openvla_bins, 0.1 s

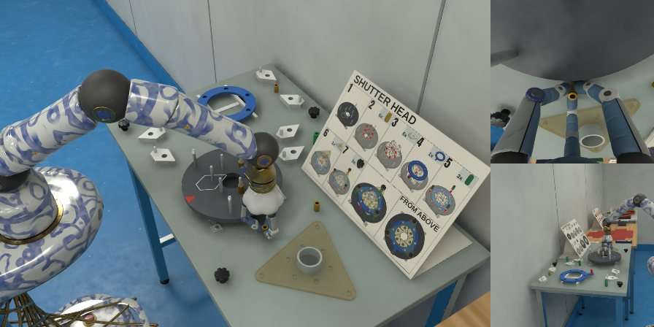R 46 154 1246, 5 72 69, 100 -1 -6, 9, tips 0 -11 146, 11 6 146, -13 7 146. Base. Camera 994, -4 -72 -69

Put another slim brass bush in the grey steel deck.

127 118 121 128 128 128 0 128 128 128 129 128 128 128 128 128 128 128 128
